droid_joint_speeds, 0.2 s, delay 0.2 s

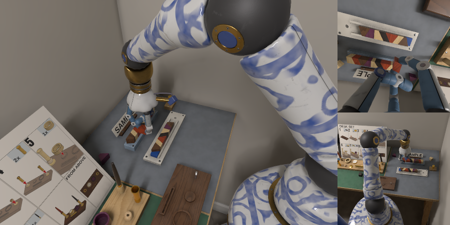R joints 0 36 -39 100 28 54 -107, 477 -227 99, 1 0 -100, 56 83 1, 31, tips 0 28 102, 19 11 147, -18 10 147. Torso joints 580. Base. Camera 348 260 606, 8 -73 -67, -100 -9 -2

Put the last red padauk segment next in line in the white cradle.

[0.70, 0.13, 0.23, 0.00, -0.01, -0.19, -1.01, 0.89, 0.000, 0.000, 0.000, 0.000, 0.000, 0.000, 0.000, 0.000, 0.000, 0.000, 0.000, 0.000, 0.00]
